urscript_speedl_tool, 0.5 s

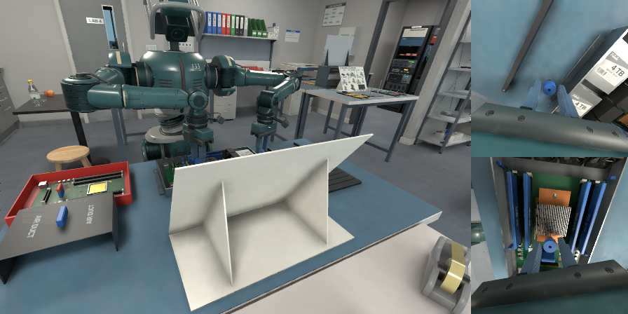R -112 358 692, 0 100 0, 70 0 -72, 33. L 128 382 850, -1 100 1, -70 0 -71, 33. Base. Camera 419, 2 44 90, 100 -5 0

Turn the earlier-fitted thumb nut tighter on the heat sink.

speedl(in_tool([-0.001, 0.001, 0.000, 0.01, 0.00, -2.10]), a=5) # right
rq_move(179) # right
speedl(in_tool([0.000, 0.000, 0.000, 0.00, 0.00, 0.00]), a=5) # left
rq_move(180) # left
set_base([0.000, 0.000, 0.000])
